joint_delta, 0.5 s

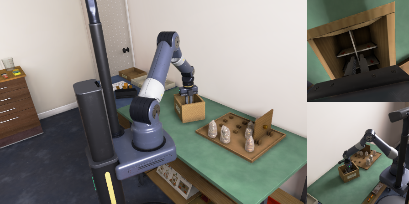R joints -38 54 75 0 51 -41, 474 318 82, 1 0 -100, 98 -20 1, 15. Torso joints 562. Base. Camera -238 -882 782, 33 84 -43, 91 -40 -9

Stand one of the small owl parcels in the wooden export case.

R559399515477595358529
